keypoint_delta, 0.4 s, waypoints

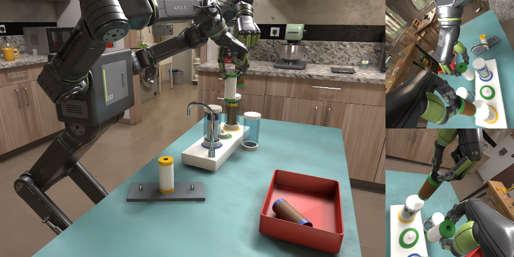R 126 166 938, 0 100 -1, 95 0 32, 30, tips 15 24 124, 24 70 126, 6 69 125, -11 43 56, -22 42 51. L 173 118 1049, -1 100 -1, -8 1 100, 6, tips 15 -33 124, 24 -55 125, 6 -54 125, -10 -42 56, -22 -42 51. Base. Camera 432, 0 35 94, 100 -1 0

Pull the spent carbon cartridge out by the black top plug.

R482489535513500506486500495t501513497i498492498m500493498r500500500l501499501 L526491531501499495500499508t500488496i498507498m500505498r500501500l500500500 B500500500
